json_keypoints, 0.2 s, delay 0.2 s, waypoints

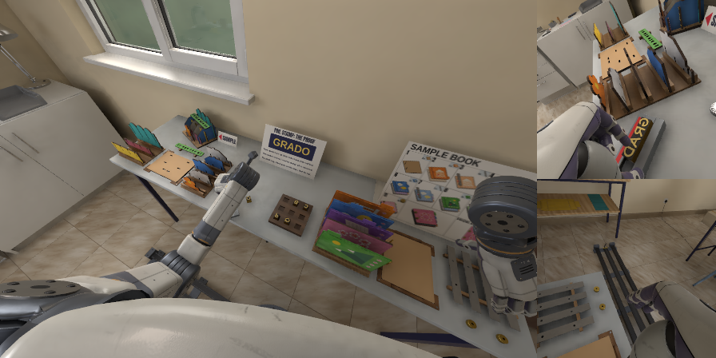R 298 -431 1007, 30 -27 -92, -86 -49 -14, 96, tips 15 -12 123, 21 106 124, 4 106 125, -13 107 122, -28 104 102. L 542 241 824, 20 -1 -98, -20 -98 -3, 17, tips 15 -24 124, 15 -69 125, 6 -43 74, -10 -40 66, -22 -40 59. Base. Head 10 50. Camera 126 13 1427, 63 11 -77, 17 -99 0
{"right": {"points": [262.7, -399.2, 1117.0, 348.4, -403.1, 1015.0, 248.4, -459.8, 999.2], "thumb": [14.9, -12.0, 123.1], "index": [21.1, 105.6, 124.2], "middle": [3.9, 106.3, 125.3], "ring": [-12.6, 106.7, 121.6], "little": [-28.1, 104.4, 102.2]}, "left": {"points": [517.9, 242.1, 941.4, 538.4, 222.8, 823.3, 545.8, 259.0, 824.5], "thumb": [15.2, -24.3, 124.3], "index": [14.9, -69.3, 125.3], "middle": [6.1, -43.0, 73.5], "ring": [-10.4, -40.3, 65.8], "little": [-21.9, -39.7, 58.6]}, "base": [0.0, 0.0, 0.000], "head": [0.166, 0.874]}

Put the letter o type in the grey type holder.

{"right": {"points": [262.6, -399.2, 1116.7, 348.3, -403.1, 1014.6, 248.3, -459.8, 998.8]}, "left": {"points": [533.3, 233.8, 943.5, 534.1, 216.9, 823.3, 550.5, 249.0, 824.4], "thumb": [15.4, -24.2, 124.3], "index": [14.7, -68.8, 125.2], "middle": [6.1, -43.2, 74.0], "ring": [-9.4, -40.3, 65.3], "little": [-21.7, -39.8, 58.8]}, "base": [0.0, 0.2, -0.001], "head": [0.164, 0.875]}
